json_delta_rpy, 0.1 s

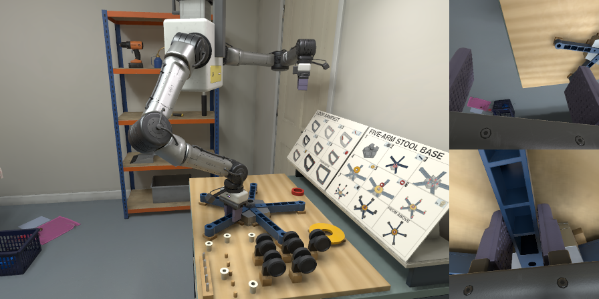R 234 -347 877, -1 -2 -100, -83 56 0, 28. L 470 130 1312, 0 0 -100, 0 -100 0, 94. Base. Camera 383 -1243 1406, -19 94 -29, 98 20 1

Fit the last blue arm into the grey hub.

{"right": {"grip": 0.46}}
